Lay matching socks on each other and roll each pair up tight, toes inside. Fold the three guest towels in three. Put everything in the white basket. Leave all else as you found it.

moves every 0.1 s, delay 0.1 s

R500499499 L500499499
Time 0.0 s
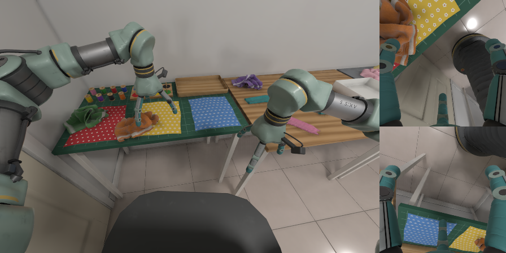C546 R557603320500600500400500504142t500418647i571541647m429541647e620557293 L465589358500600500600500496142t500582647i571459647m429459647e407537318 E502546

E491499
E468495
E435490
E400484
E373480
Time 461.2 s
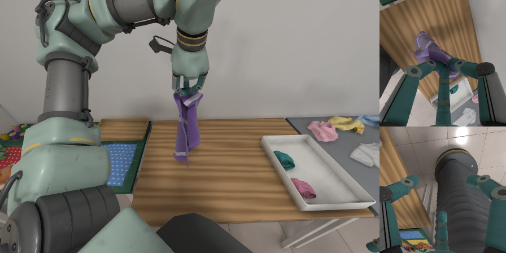C540 R603610259482598500444490418090t500447647i546526646m454526647e634555192 L496546350493591542487458590005t500521646i507498646m499502645e434509341 E537539

hold
hold
hold
hold
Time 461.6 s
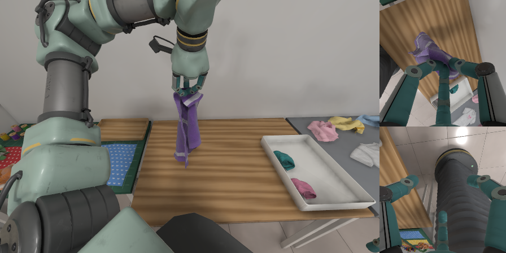C540 R603610259482598500444490418090t500447647i546526646m454526647e634555192 L496546350493591542487458590005t500521646i507498646m499502645e434509341 E537539

hold
hold
hold
hold
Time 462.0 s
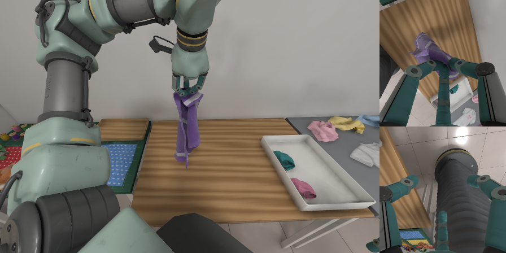C540 R603610259482598500444490418090t500447647i546526646m454526647e634555192 L496546350493591542487458590005t500521646i507498646m499502645e434509341 E537539

hold
hold
hold
hold
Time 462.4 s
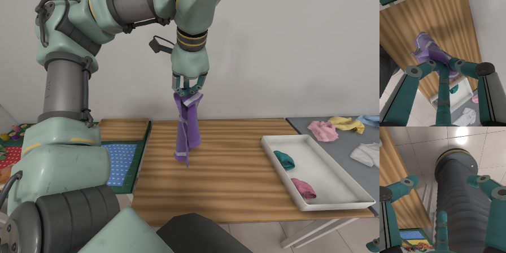C540 R603610259482598500444490418090t500447647i546526646m454526647e634555192 L496546350493591542487458590005t500521646i507498646m499502645e434509341 E537539

hold
hold
hold
hold
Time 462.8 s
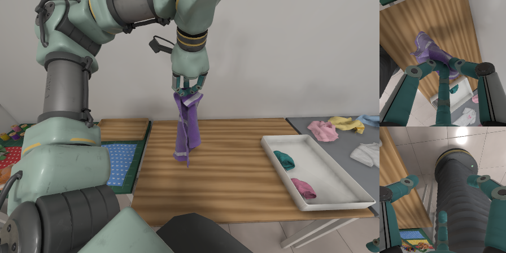C540 R603610259482598500444490418090t500447647i546526646m454526647e634555192 L496546350493591542487458590005t500521646i507498646m499502645e434509341 E537539

hold
hold
hold
hold
hold
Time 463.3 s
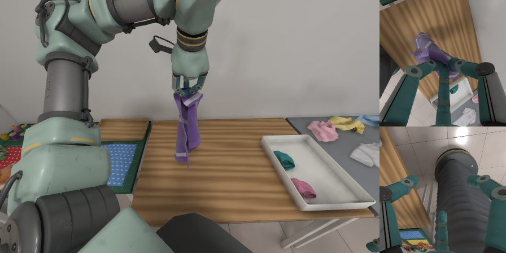C540 R603610259482598500444490418090t500447647i546526646m454526647e634555192 L496546350493591542487458590005t500521646i507498646m499502645e434509341 E537539

hold
hold
hold
hold
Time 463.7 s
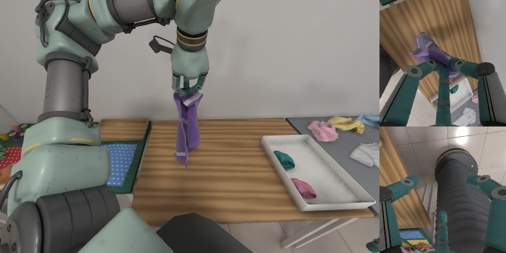C540 R603610259482598500444490418090t500447647i546526646m454526647e634555192 L496546350493591542487458590005t500521646i507498646m499502645e434509341 E537539

hold
R499499500t500501500i499499500m501500500
R498498504501499501500t500509500i492495500m508496500 L500499499500503500500
R497498509502499503500t500512500i489494500m510494500 L500499499500505501500
R495497515503498505500t500512500i489494500m510494500 L501500498500509503500
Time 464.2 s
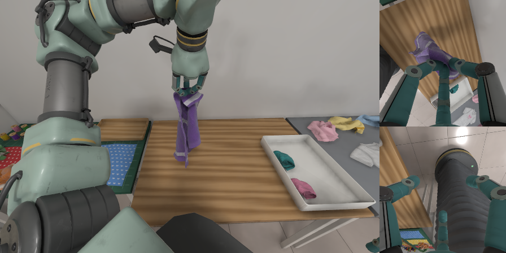C540 R603610260482598501444490418082t500451647i542524646m458525647e634555192 L497546350494591542488458590005t500521646i507498646m499502645e434509341 E537539

R494497521504497507500t500502500i497499500m502498500 L502501497500511504500
R492496526505496508500t500506499i492495499m508495499 L502502497500514505500
R491496529505495509500t500501500i499499500m502499500 L503502497499516506500m522509484
R490496530505495510500t500507498i493495498m508495498 L503502497499517506500i478511484
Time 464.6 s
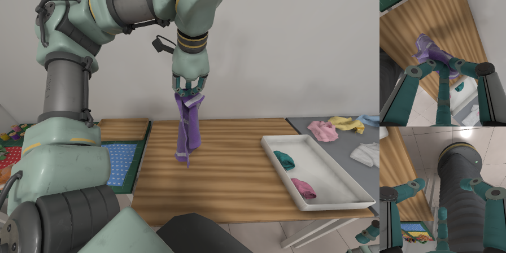C540 R601610267475597504447490416063t500460646i533519646m466520647e635556196 L498547349495591542501458591005t500521646i507498646m498503645e434509341 E537539

R489496531506495510500t500500501i500500501m501500500 L503502497499517507500
R488496531506495510500t500501500 L503502496499517506500
R487496530506495510500t500499501m498501501 L504502496500517506500
R487496529506495510500i501501500 L504501496500517506500
